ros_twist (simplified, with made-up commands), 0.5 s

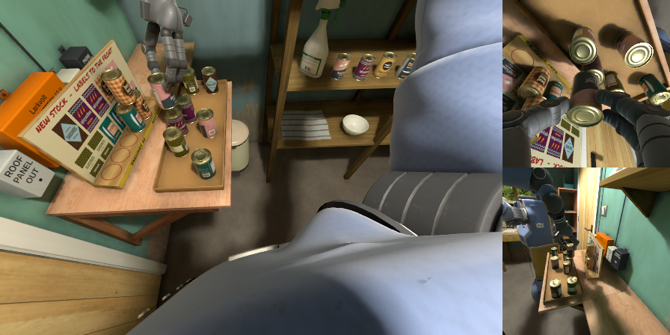R 672 -24 190, -22 38 -90, -90 -44 4, 39, tips 0 -34 176, 15 22 177, -15 33 178. Base. Camera 119 -34 500, 49 -23 -84, -42 -91 0

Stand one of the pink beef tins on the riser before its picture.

twist: {linear: {x: 0.220, y: 0.075, z: -0.055}, angular: {x: -0.02, y: -0.03, z: -0.18}}
gripper: {position: 0.024}
thumb: {thumb_x: 0.000, thumb_y: 0.000, thumb_z: 0.000}
index: {index_x: 0.000, index_y: 0.000, index_z: 0.000}
middle: {middle_x: 0.000, middle_y: 0.000, middle_z: 0.000}
cmd_vel: {linear: {x: 0.000, y: 0.000}, angular: {z: 0.000}}
